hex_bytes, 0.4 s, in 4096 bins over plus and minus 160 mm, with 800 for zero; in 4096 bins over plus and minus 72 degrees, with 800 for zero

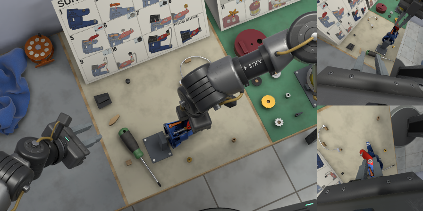R 81 1217 360, 0 100 1, 32 1 -95, 16. L -178 1159 308, 53 71 47, 66 0 -75, 30. Base. Camera 1372, -1 95 31, 100 1 0

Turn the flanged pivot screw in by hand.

8048067F180D803280D9D800800800800800800BA6800800800
